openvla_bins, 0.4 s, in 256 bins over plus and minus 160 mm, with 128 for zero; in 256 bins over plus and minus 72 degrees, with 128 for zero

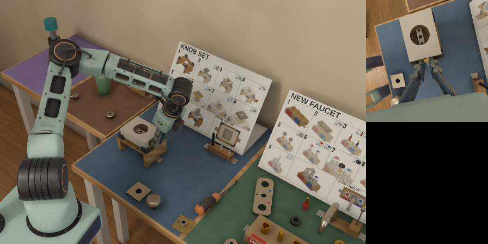R -88 64 1524, -29 56 78, 61 -51 60, 15. Base. Camera 1963, 1 -75 -66

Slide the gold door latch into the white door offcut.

128 128 128 128 128 128 56 128 128 128
